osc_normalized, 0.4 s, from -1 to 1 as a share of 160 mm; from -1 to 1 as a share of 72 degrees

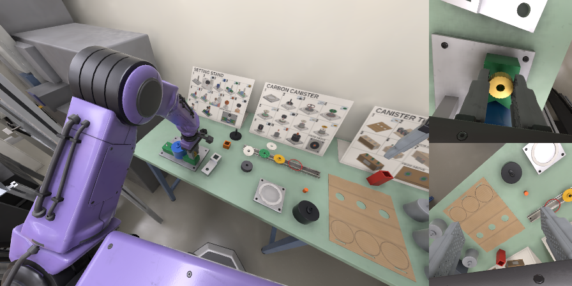R 352 -330 417, 0 0 -100, 64 77 0, 94. L 508 220 81, 0 -1 -100, -97 23 0, 29. Base. Camera 126 19 648, 63 16 -76, 24 -97 0

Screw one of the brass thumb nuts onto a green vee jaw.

[0.000, 0.000, 0.000, 0.000, 0.000, 0.000, -1.00, 0.004, 0.000, -0.050, 0.000, 0.000, 0.000, 0.60, 0.000, 0.000, 0.000]
